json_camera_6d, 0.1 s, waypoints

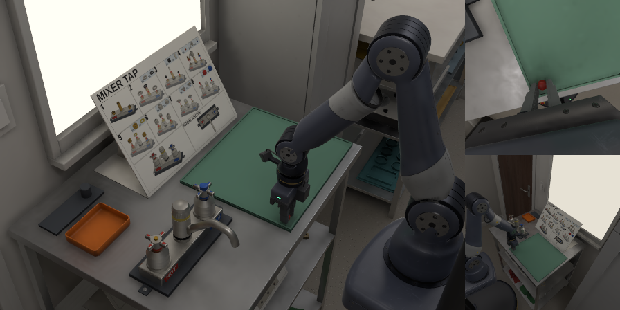R 134 146 1428, -1 75 66, 53 -56 64, 19. Base. Camera 1917, 1 -76 -65
{"arm": {"position": [0.134, 0.146, 1.428], "rotation": [-0.851, -0.353, 0.389, 0.525, -0.556, 0.644], "gripper": 0.019}, "base": [0.000, 0.000, 0.000]}

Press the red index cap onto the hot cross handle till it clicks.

{"arm": {"position": [0.134, 0.146, 1.428], "rotation": [-0.846, -0.358, 0.396, 0.534, -0.546, 0.646], "gripper": 0.000}, "base": [0.001, 0.000, 0.000]}
